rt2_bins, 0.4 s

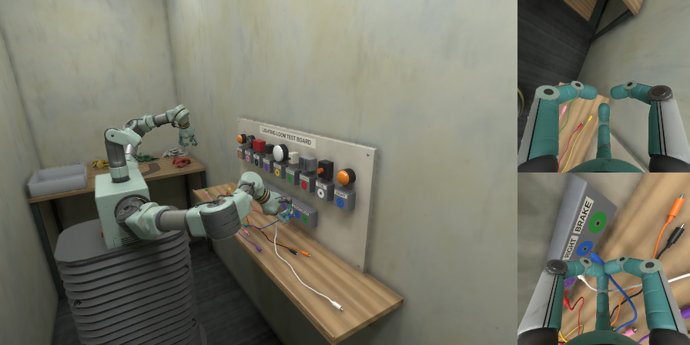R 584 -311 104, 68 0 -73, -73 0 -68, 2, tips 0 -7 129, 9 4 132, -9 3 132. L 435 483 283, 29 51 -81, 40 71 58, 22, tips 0 19 133, 16 -10 133, -17 -9 133. Base. Camera 4 -1182 640, 44 84 -31, 88 -48 -4

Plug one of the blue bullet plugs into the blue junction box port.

0 135 128 129 128 124 129 255 128 128 128 128 128 128 128 128 128 128 128 128 128 128 128 215 128 128 128 128 128 128 128 128 128 128 128 128
